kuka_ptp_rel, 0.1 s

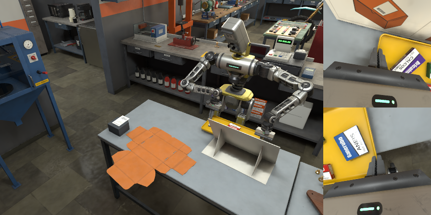R joints 47 24 -83 119 32 -98 88, 339 -42 837, 31 -1 -95, -3 -100 1, 3. L joints 87 70 -118 101 69 -45 40, 450 372 836, 30 -1 -95, -3 -100 0, 3. Torso joints 445. Base. Camera 1676 500 1883, -66 -51 -56, -60 80 -3

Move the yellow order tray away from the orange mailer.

R: PTP_REL {A1 0.23, A2 -2.97, A3 -0.26, A4 -2.20, A5 -0.11, A6 -0.60, A7 0.51}
R: GRIP(0.0)
L: PTP_REL {A1 0.16, A2 1.05, A3 0.03, A4 -1.98, A5 2.67, A6 0.63, A7 -4.43}
L: GRIP(0.0)
